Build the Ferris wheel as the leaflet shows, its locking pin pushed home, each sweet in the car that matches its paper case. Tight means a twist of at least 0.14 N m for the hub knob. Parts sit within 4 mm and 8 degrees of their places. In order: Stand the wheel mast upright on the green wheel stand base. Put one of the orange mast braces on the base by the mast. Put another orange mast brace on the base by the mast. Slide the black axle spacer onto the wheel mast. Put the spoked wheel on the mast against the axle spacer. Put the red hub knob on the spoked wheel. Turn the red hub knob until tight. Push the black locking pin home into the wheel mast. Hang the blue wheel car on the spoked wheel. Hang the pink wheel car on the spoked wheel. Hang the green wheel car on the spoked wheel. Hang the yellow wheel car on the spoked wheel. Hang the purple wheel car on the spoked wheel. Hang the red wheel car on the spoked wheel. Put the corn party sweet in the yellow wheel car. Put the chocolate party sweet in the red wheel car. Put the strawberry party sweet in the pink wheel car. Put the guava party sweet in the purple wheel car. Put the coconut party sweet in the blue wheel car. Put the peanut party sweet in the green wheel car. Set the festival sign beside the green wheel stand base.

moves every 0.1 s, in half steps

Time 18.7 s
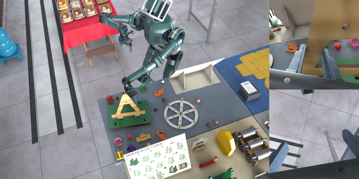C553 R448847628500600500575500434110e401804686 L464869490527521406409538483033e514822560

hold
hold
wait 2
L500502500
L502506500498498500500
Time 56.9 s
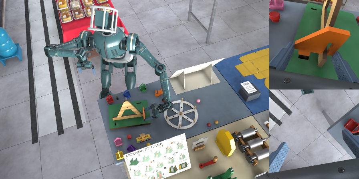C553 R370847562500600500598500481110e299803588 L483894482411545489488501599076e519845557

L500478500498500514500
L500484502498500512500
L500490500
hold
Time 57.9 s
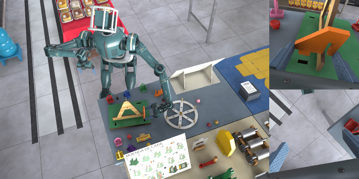C553 R370847562500600500598500481110e299803588 L483891482408537489489501599076e518846557

L500512500
L500512500
L500512500
L500512500
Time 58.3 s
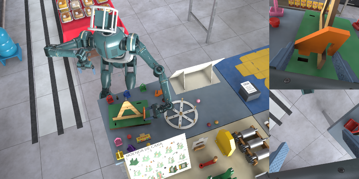C553 R370847562500600500598500481110e299803588 L483893482408536489488501599076e516848556

L500510500
L500510500
L500510500
L500512500
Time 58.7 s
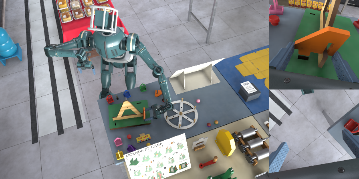C553 R370847562500600500598500481110e299803588 L483895482408536489489501599076e514849555

L500512500
L500510500
L500508500
L500508500
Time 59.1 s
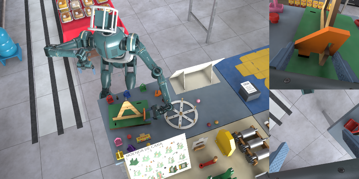C553 R370847562500600500598500481110e299803588 L483897482408536489488501599076e512850554

L500506500
L500504500
L500504500
hold
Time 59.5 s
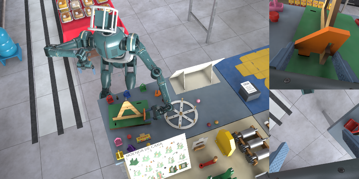C553 R370847562500600500598500481110e299803588 L483898482408536489488501599076e511851554

L500504500
L500506500
L500500500
hold
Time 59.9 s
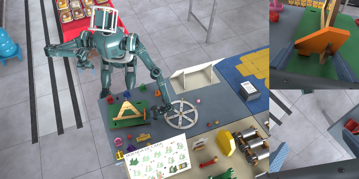C553 R370847562500600500598500481110e299803588 L483898482407536489488501599076e510851553

hold
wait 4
L502500500
L504500498502498500500
L504502498
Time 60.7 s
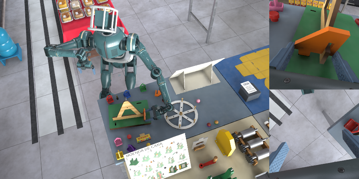C553 R370847562500600500598500481110e299803588 L483898482408537489488501599076e510851553

L504502500502500498500
L500504500502500490500
L498504500502500482500
L498506500502500478500
